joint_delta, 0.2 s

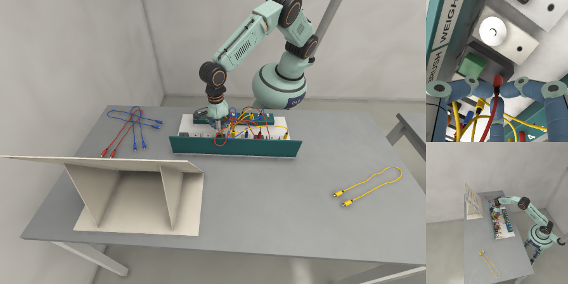R joints 79 46 72 18 63 126, 127 -595 80, 11 5 -99, -83 55 -6, 10, tips 0 -14 133, 11 6 133, -11 7 133. Torso joints 255. Base. Camera 644 -931 688, -58 34 -74, 52 85 -2

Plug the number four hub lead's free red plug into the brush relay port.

R498501503500497501491t500504500i495497499m505497499 B500500500
